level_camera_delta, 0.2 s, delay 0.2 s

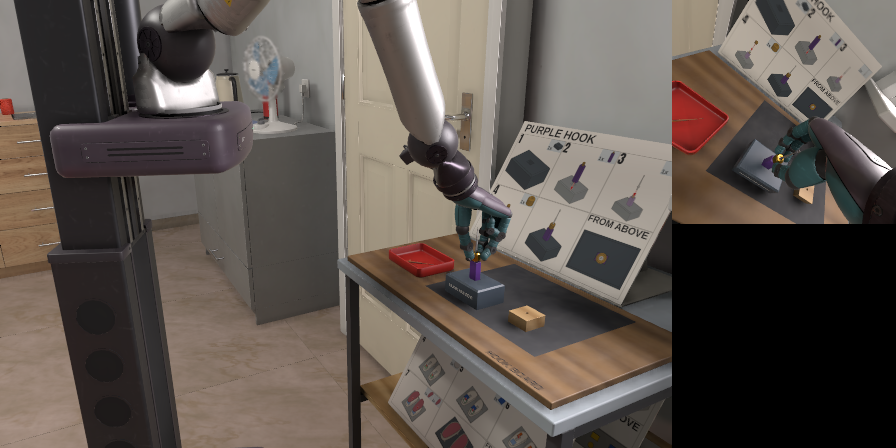R 237 361 901, 0 100 0, 89 0 46, 10, tips 17 35 125, 24 62 126, 6 58 126, -11 43 56, -22 42 51. Base. Camera 461, -1 32 95, 100 3 0

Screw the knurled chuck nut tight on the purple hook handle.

R500483501500500500548t499474500i500524500m500527500r500498506l501497504 B500500500
